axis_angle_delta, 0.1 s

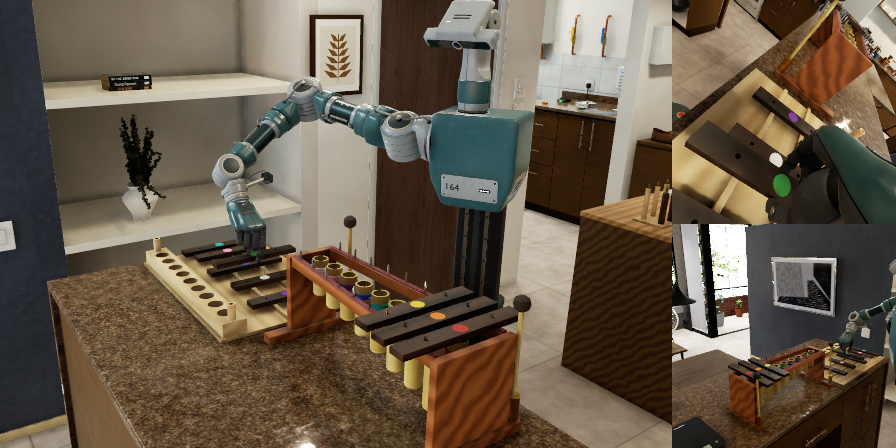R 286 -467 73, 0 0 -100, 47 88 0, 15, tips 15 25 124, 15 67 125, 7 44 63, -10 41 57, -22 42 51. Base. Camera 1519 431 663, -83 -45 -32, -48 88 1

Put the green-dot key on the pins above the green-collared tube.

position: 1.5 2.2 2.9; rotation: -0.87 0.50 -0.04 0.1; gripper: 0.0; thumb: 0.1 1.7 -0.5; index: 0.2 -1.6 -0.5; middle: 0.0 0.0 0.0; ring: 0.0 0.2 -0.1; little: 0.0 0.0 -0.1
